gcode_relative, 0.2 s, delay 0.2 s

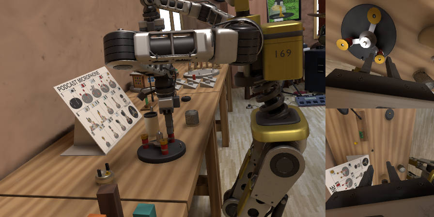R 441 -322 1146, 1 -5 -100, -99 -17 0, 37. L 308 64 890, 0 0 -100, 19 -98 0, 35. Base. Camera 29 1023 1256, 28 -92 -28, -96 -26 -13

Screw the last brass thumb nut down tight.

T2 G91 G1 X-0.2 Y0.5 Z0.1 A0.0 B0.2 C22.5 S35.1
